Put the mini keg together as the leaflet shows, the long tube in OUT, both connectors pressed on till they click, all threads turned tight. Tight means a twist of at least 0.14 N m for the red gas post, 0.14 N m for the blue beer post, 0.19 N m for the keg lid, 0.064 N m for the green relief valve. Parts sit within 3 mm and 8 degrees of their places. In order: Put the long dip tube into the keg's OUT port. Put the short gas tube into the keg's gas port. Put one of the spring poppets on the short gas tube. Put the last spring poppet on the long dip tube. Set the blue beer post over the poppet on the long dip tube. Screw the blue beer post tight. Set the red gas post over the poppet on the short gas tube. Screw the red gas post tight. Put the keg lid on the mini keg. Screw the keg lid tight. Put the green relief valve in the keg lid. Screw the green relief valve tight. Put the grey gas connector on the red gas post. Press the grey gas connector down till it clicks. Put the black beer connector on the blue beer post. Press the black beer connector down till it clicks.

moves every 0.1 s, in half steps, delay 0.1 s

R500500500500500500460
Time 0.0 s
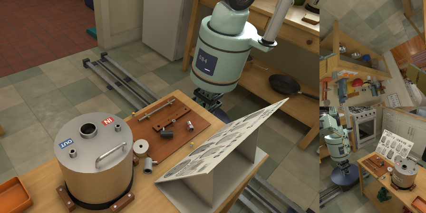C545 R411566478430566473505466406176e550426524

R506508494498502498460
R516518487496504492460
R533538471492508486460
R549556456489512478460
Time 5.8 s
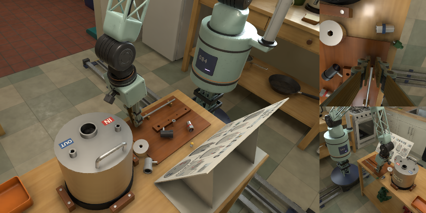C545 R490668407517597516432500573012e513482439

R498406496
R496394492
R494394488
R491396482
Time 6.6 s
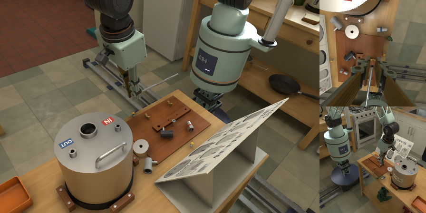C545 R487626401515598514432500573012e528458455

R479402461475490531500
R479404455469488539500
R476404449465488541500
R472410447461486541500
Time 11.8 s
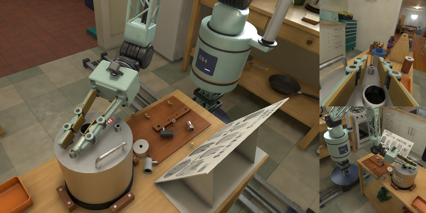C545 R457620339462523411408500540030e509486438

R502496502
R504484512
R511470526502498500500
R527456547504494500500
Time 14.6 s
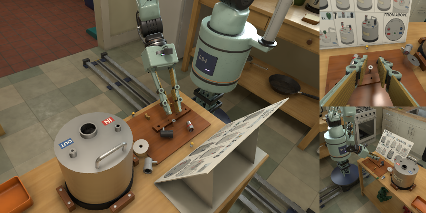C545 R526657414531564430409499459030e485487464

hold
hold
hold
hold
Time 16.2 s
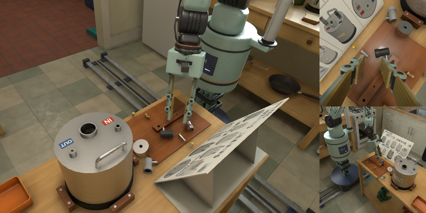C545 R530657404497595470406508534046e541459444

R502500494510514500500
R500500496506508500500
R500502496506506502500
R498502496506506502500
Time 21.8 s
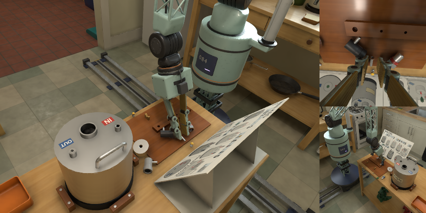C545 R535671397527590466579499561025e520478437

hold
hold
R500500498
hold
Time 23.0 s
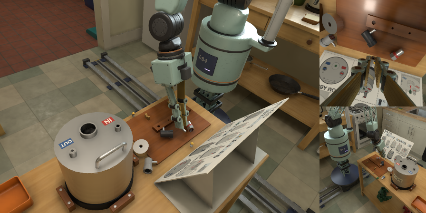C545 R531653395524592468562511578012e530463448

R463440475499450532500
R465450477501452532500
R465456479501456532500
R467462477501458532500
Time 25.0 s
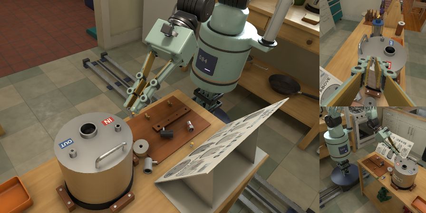C545 R489611367452557433420504560012e547450454

R476518489496498508500
R494516500498500504500
hold
hold
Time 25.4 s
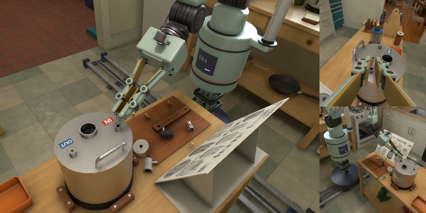C545 R484614364450550429418500558012e541457448

hold
R498506500506500506500
R498510500512500514500
R500516500510500512500
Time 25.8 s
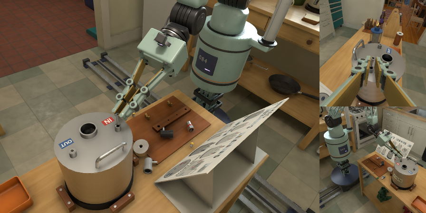C545 R484615364449550431418496557012e542458446

R500518500506502508500
R498522500
R500522500
R500516500
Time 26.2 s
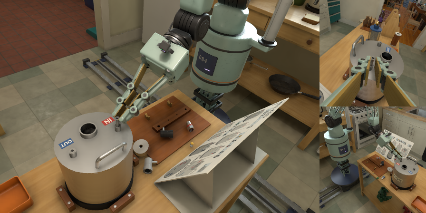C545 R484618363446550433419489557012e542460443

R500512500
R500508500
hold
hold
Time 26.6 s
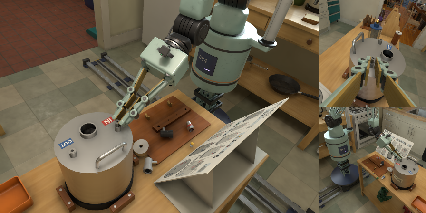C545 R484621363446550433419489558012e541463440

hold
R500500500500500500514
hold
hold
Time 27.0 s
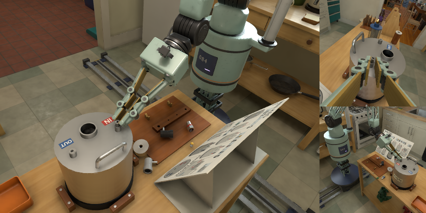C545 R484621364446550433419489558012e541463440

hold
hold
hold
R504494504
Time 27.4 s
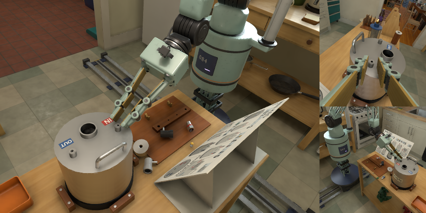C545 R484621364446550433419489558026e541463440

R510480510
R531480525502490498500
R561496540504472496500
R573516544506458494500
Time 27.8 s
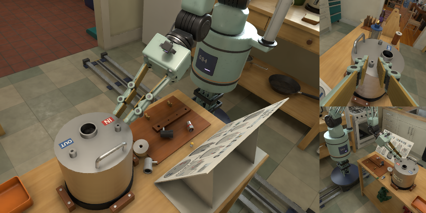C545 R488618367449551431416489553026e541458446

R571532540506452492500
R563538532506448492500
R559540528506446490500
R555540528508446490500
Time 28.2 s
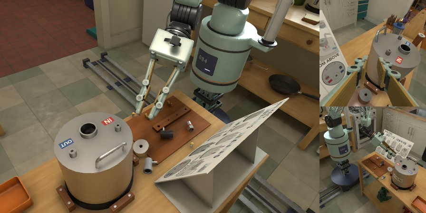C545 R503624375476556421403490523026e529460452

R553540526508444490500
R553542528508444488500
R561554532508444488500
R571564536508444490500
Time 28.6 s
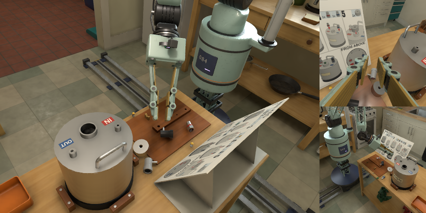C545 R513632380504561421401494490026e519463456

R575570534506456492500
R573572532504470494500
R573576528
R569578524502494498500
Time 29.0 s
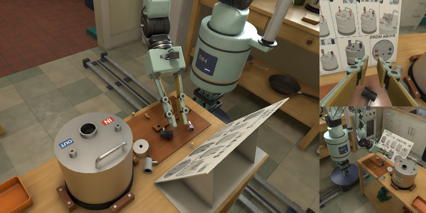C545 R529646387530563429408499461026e508474452

R560570516
R544558507
R528540503
R512526498
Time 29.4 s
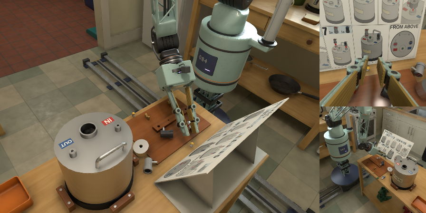C545 R542662391532563430409500459026e503492437

hold
R500504500
hold
R500500500
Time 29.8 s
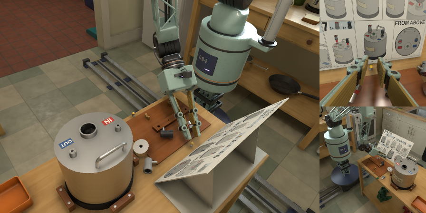C545 R543664391532564430409500458026e503494436

hold
R504512494
R506526490
R506534486500500498500
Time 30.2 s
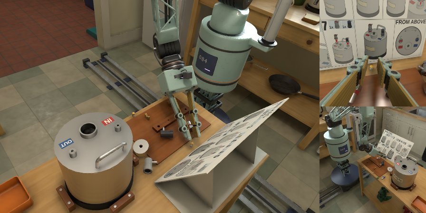C545 R543667389532564430409500458026e503496434

R506530488
R504520492
hold
hold
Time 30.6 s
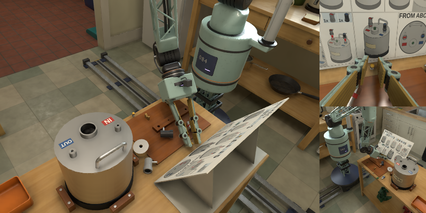C545 R544671388533563430409501458026e502501431

hold
R500500500502500500474
hold
hold
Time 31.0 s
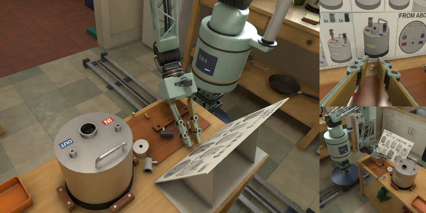C545 R544671388533564430409501458017e503501431

hold
hold
hold
R500498500
R498484500
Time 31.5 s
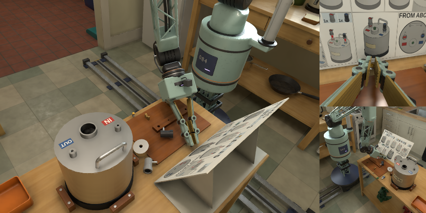C545 R544671388533564431409501458009e503501431

R494466498
R478438491500502500500
R457418483500504500500
R441410476500504500500
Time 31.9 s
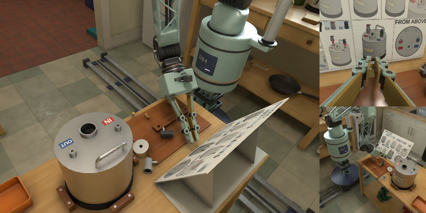C545 R542664387532564430409501459009e505493435

R433414470500506500500
R429418468498508502500
R425422468498510502500
R423424468498510502500
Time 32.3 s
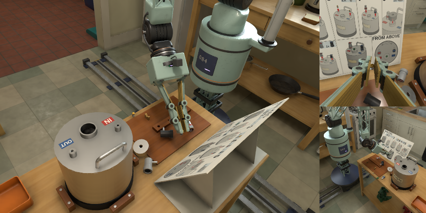C545 R526643380529564429407501463009e513470452

R423426466498510502500
R419426465498512502500
R419430465498512502500
R419434465498512502500
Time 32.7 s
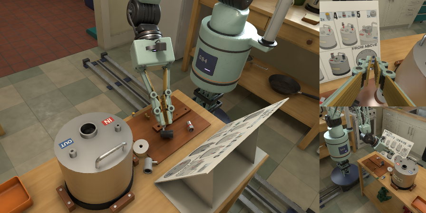C545 R511629374525564428405501469009e516462460

R417436463498510502500
R413438463498510502500
R411446463498508502500
R423466466496506502500
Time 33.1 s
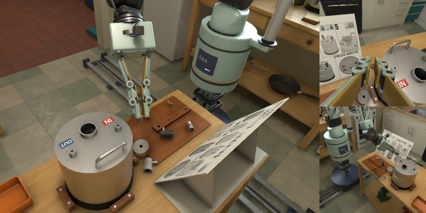C545 R491614365520565426403501475009e518457468

R437488472496506502500
R463506483
R488514496
R500514498
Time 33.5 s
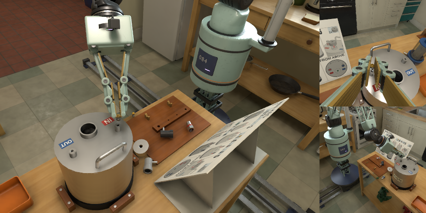C545 R480611361518564426403501477009e515459467

hold
hold
hold
R500506502502500496500
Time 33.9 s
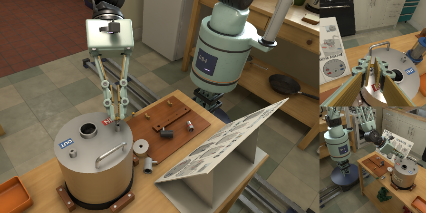C545 R480613360517564425402500478009e514460466

R500514502
R500518500502500496500
R500516500
R500510500
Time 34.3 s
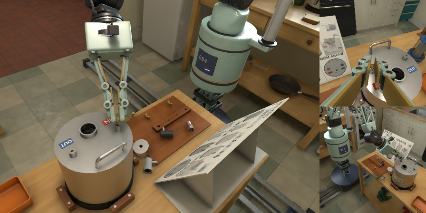C545 R480616360518564426402503478009e512462465

hold
hold
R500500500500500500517
hold
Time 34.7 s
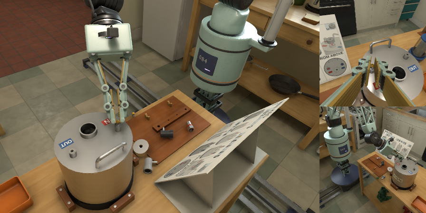C545 R480616361518564426402503478009e512462465

hold
hold
hold
hold
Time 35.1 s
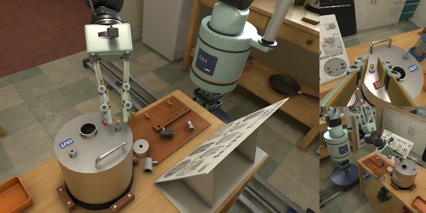C545 R480616361518564426402503478026e512462465

R500498502
R498486506
R497476518
R498480550
R501498580
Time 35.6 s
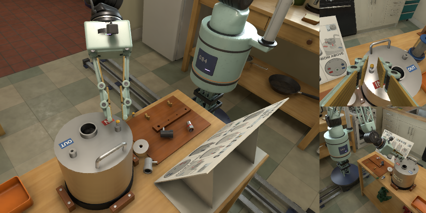C545 R480613363518564425402502478026e513459469

R503522594
R505544592500498500500
R507556588
R507560588
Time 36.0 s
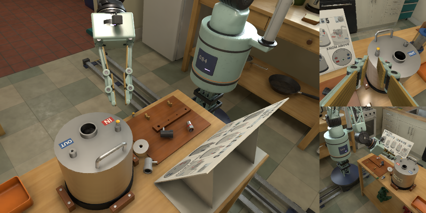C545 R480619383517564425402501479026e507459477

R509564586
R509568582502498500500
R509570580
R508572578
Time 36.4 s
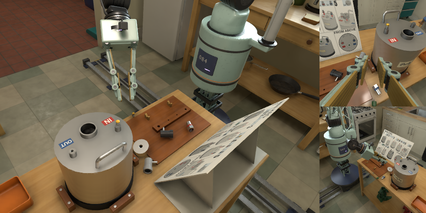C545 R482632401517563424402501479026e495466482

R510574576504498500500
R510576572
R512578568
R510580564
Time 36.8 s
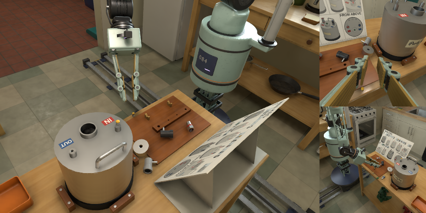C545 R484648417517564425402500478026e480479487

R508572548
R507558530
R506540512
R502524502
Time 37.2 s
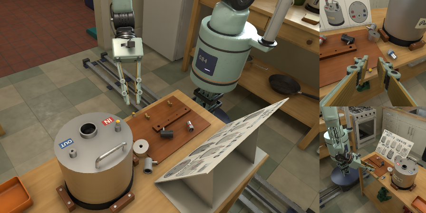C545 R486662426518563425402501478026e469491489

R500510498
R500502498
hold
hold
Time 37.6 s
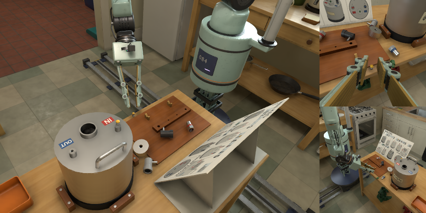C545 R486664426518564425403501478026e469492488

R502514494
R504526488500502502500
R503534484
R502530488
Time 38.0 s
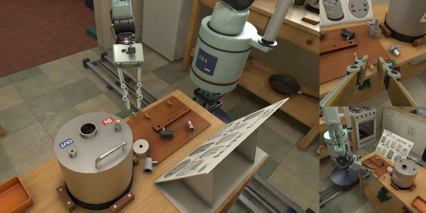C545 R486668424517565426402500478026e467496485

R500518492
R502506496
hold
hold
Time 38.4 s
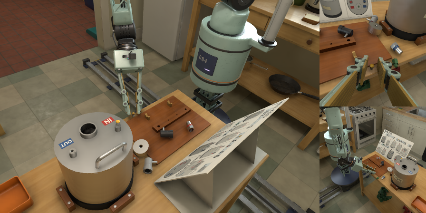C545 R486671423517564425402500478026e466499483

R500500500500500500474
hold
hold
hold
hold
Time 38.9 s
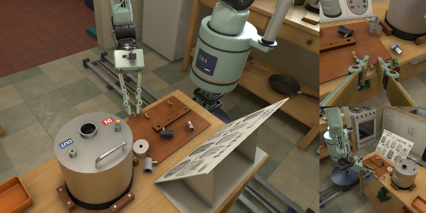C545 R486671423516564425402500479010e466499483

hold
R502498500
R500482500
R500462500
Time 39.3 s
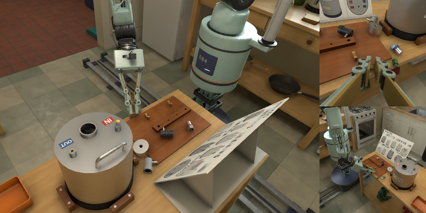C545 R486671423516564425402500479009e466498483

R498434494502500500500
R493410482500502500500
R489398470500502500500
R485402462500504500500
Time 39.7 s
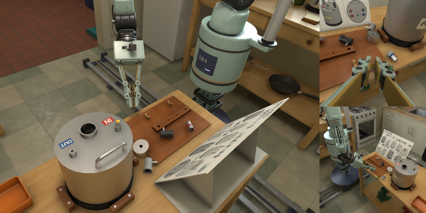C545 R486655420515565426402500480009e480479485

R482410449498504500500
R478414441496506500500
R474420433496506500500
R472426427498506500500
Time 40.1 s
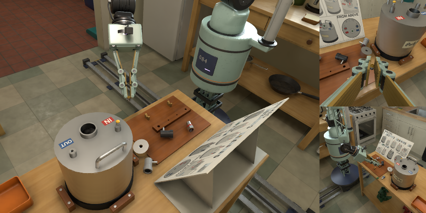C545 R482636409513565426401500483009e496464484

R472434423498508500500
R471438419496508502500
R469444415496508502500
R467450411496508502500
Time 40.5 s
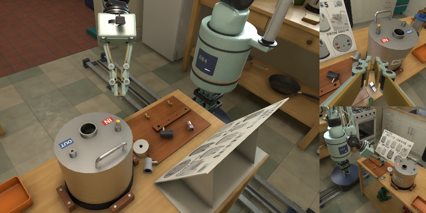C545 R476623395510566425401501487009e505458481

R465454409498510502500
R465456407496510502500
R465464407496508502500
R465470405496508502500
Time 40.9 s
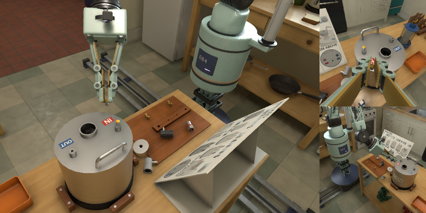C545 R468612373506566425400501492009e513457473

R465476403496508502500
R463482401498508502500
R461492401
R465504405496506502500
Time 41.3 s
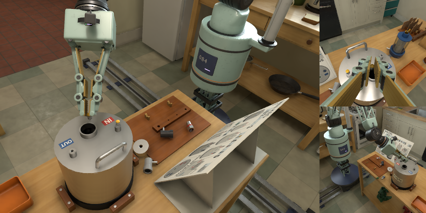C545 R461607352504566425400501496009e514461464

R472518427
R482530451
R491528478
R496524494
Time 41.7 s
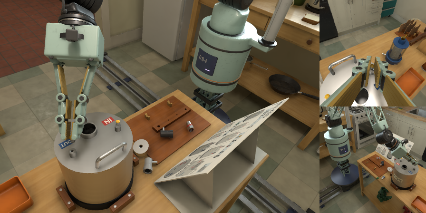C545 R456610338502565424400501497009e511467457

R500514502
hold
hold
hold
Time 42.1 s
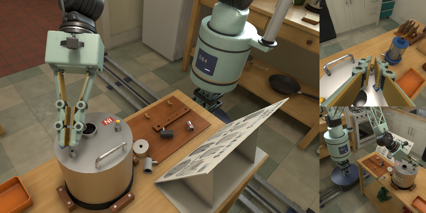C545 R455613337501564423400500498009e510469456

R500508500502502504500
R500514498502502506500
R500518498502500506500
R500518500
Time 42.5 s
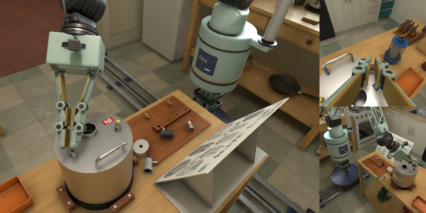C545 R455615337499565424400497499009e511470455

R500510500500500500500
hold
hold
R500502500500500500520
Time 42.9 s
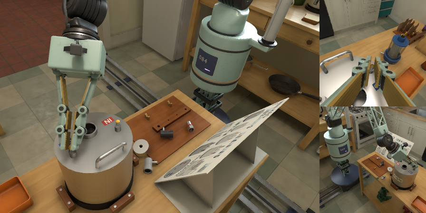C545 R455616337499565424400497499009e510471454

hold
hold
hold
R502498500
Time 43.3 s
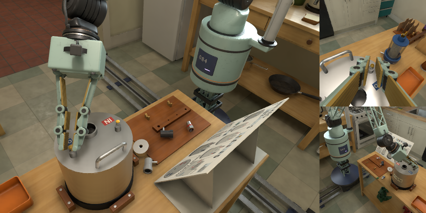C545 R455617337499565424400497499029e510471454

hold
R500492504
R500478510
R499468534502496500500
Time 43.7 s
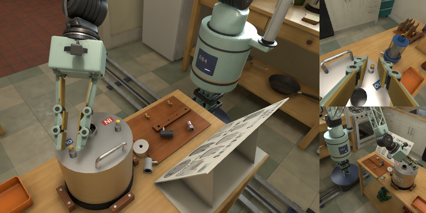C545 R455616338499565424400497499029e511469455

R498468566502490500500
R495480592502484500500
R497500604504478500500
R499520604504474498500
